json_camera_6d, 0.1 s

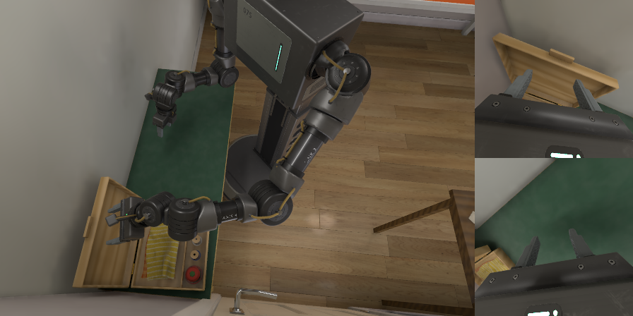R -314 -126 1186, -23 52 82, 36 -74 57, 58. L -366 200 807, -80 34 50, -14 -91 40, 82. Base. Camera 1155, 3 -42 -91
{"right": {"position": [-0.314, -0.126, 1.186], "rotation": [-0.903, -0.429, 0.014, 0.360, -0.740, 0.569], "gripper": 0.058}, "left": {"position": [-0.366, 0.200, 0.807], "rotation": [-0.584, -0.252, -0.772, -0.136, -0.907, 0.399], "gripper": 0.082}, "base": [0.000, 0.000, 0.000]}

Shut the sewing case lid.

{"right": {"position": [-0.314, -0.126, 1.186], "rotation": [-0.903, -0.428, 0.015, 0.360, -0.740, 0.569], "gripper": 0.058}, "left": {"position": [-0.389, 0.195, 0.793], "rotation": [-0.557, -0.339, -0.758, -0.010, -0.910, 0.414], "gripper": 0.082}, "base": [0.000, 0.000, 0.000]}
